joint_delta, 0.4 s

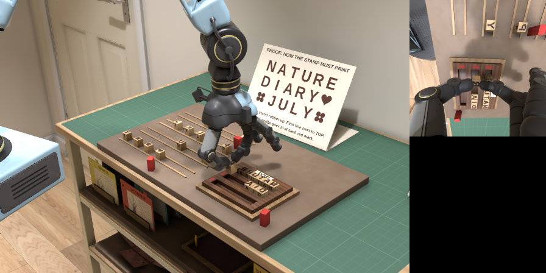R joints 29 28 -8 127 11 23 -29, 481 -303 75, 4 -1 -100, 95 -30 4, 10, tips 0 -21 158, 30 113 166, 0 13 160, -30 113 166. Torso joints 540. Camera -443 -854 695, 74 49 -46, 53 -84 -5

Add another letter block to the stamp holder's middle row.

R544516505486498496463490t500501499i500500500m500498499r500500500
